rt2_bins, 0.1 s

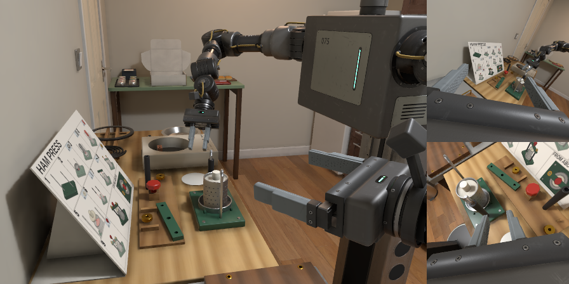R 455 -197 990, 31 61 -72, 89 -46 0, 34. L 496 418 1179, 45 -89 -7, -89 -45 9, 110. Camera 716 763 1364, -29 -89 -34, -95 30 2

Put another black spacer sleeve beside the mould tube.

0 139 121 130 127 128 114 170 128 128 128 128 128 128 0
